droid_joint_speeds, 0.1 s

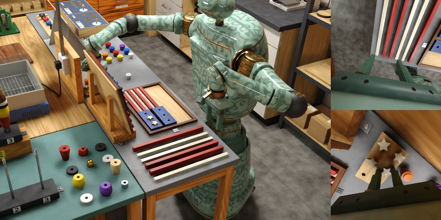R joints 97 40 -87 76 121 -108 20, 601 -272 33, 0 1 -100, 77 -63 0, 27. L joints 117 85 -83 127 156 -136 96, 360 378 162, -1 0 -100, 1 -100 0, 60. Torso joints 247. Base. Camera 1143 1408 1101, -40 -72 -57, -88 47 3

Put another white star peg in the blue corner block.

[0.07, 0.02, 0.00, 0.04, 0.08, -0.08, 0.06, 1.00, 0.00, 0.00, 0.00, 0.00, 0.00, 0.00, 0.00, 0.46, 0.000, 0.000, 0.000, 0.00]
